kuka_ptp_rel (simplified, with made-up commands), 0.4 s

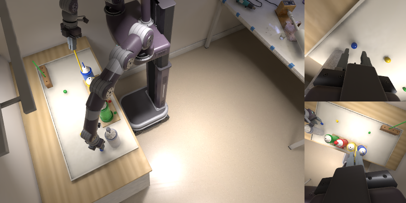R joints -31 6 11 124 -3 19 4, 381 -2 1263, 30 15 -94, 50 -87 2, 7. L joints 30 92 1 54 1 33 11, 485 433 882, -1 -2 -100, 67 -74 1, 39. Torso joints 941. Base. Camera 362 883 2101, -22 -42 -88, -89 46 0

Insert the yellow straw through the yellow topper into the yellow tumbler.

R: PTP_REL {A1 -5.04, A2 6.18, A3 -0.72, A4 -6.89, A5 -0.53, A6 4.95, A7 0.55}
R: GRIP(4.3)
L: PTP_REL {A1 0.34, A2 3.61, A3 -0.76, A4 -3.74, A5 -0.30, A6 0.81, A7 0.28}
